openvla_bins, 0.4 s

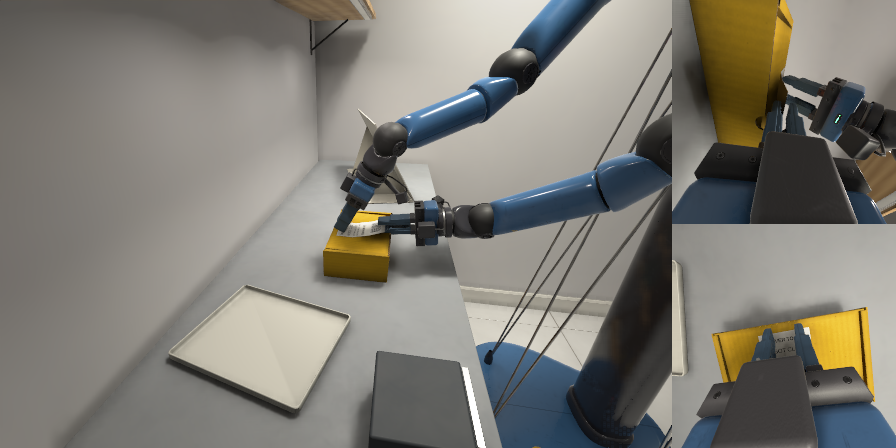R 16 -5 786, -44 77 46, 19 -43 88, 30. L 112 2 767, -98 4 21, -13 -90 -41, 10. Base. Camera 423, 0 -90 -44

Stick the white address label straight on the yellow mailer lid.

128 128 128 128 128 128 81 134 128 127 128 128 128 27 128 128 128
